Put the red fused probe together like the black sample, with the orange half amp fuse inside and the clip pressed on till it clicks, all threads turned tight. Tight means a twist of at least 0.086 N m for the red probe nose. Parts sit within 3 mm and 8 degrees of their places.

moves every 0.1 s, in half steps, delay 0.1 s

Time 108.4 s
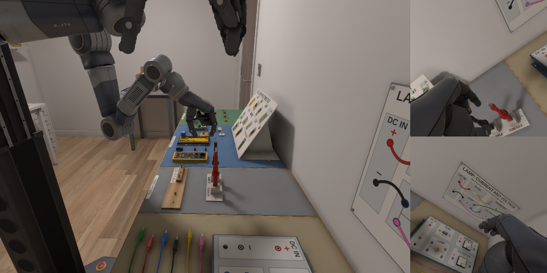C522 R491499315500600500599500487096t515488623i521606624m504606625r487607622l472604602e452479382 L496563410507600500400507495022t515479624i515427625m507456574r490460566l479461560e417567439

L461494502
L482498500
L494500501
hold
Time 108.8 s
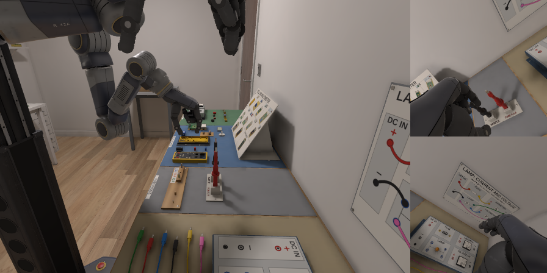C522 R491499315500600500599500487096t515488623i521606624m504606625r487607622l472604602e452479382 L486561411507600500400507496022t515479624i515427625m507456574r490460566l479461560e412567441

hold
hold
hold
hold
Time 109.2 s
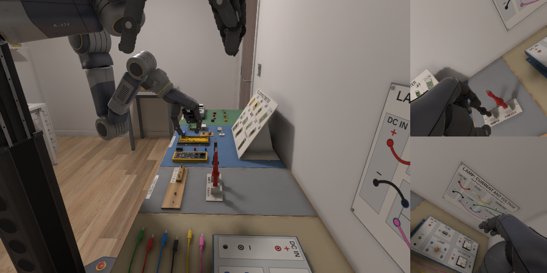C522 R491499315500600500599500487096t515488623i521606624m504606625r487607622l472604602e452479382 L486561411507600500400507496022t515479624i515427625m507456574r490460566l479461560e412567441

hold
hold
hold
hold
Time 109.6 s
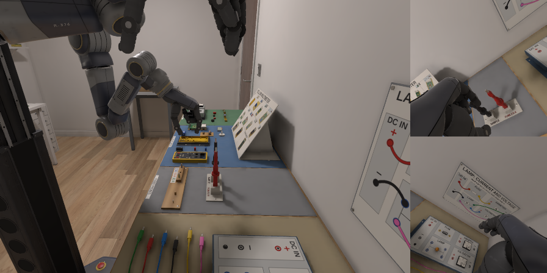C522 R491499315500600500599500487096t515488623i521606624m504606625r487607622l472604602e452479382 L486561411507600500400507496022t515479624i515427625m507456574r490460566l479461560e412567441

hold
hold
hold
hold
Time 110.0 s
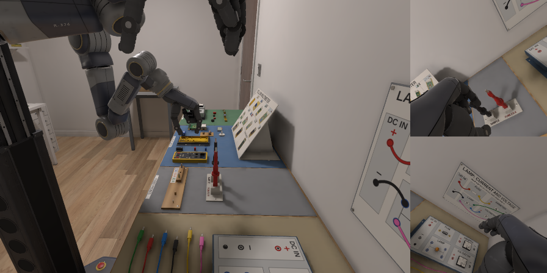C522 R491499315500600500599500487096t515488623i521606624m504606625r487607622l472604602e452479382 L486561411507600500400507496022t515479624i515427625m507456574r490460566l479461560e412567441

done
